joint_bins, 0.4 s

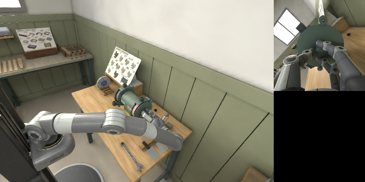R joints 46 70 18 61 0 137 -47, 635 -148 176, 4 100 -4, 70 -6 -71, 37, tips 0 -24 174, 30 -1 176, 0 37 179, -30 -1 176. Torso joints 760. Base. Camera 125 -645 882, 52 62 -58, 79 -61 5

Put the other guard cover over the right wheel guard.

127 125 127 133 132 124 129 37 128 128 128 128 128 128 128 128 128 128 128 128 128 128 128 128
